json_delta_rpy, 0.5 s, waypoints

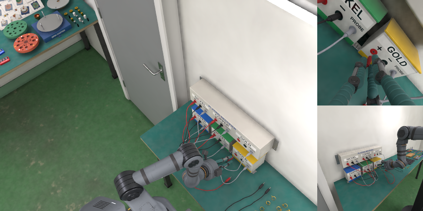R 153 -532 863, 1 -88 -47, 0 -47 88, 15. Base. Camera -430 100 2564, 53 -27 -80, -60 -79 -14

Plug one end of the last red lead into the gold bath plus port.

{"arm": {"position": {"x": 0.1, "y": -6.0, "z": 0.1}, "grip": 0.00}, "base": {"forward": 0.0, "left": -0.1, "turn_left": 0.0}}
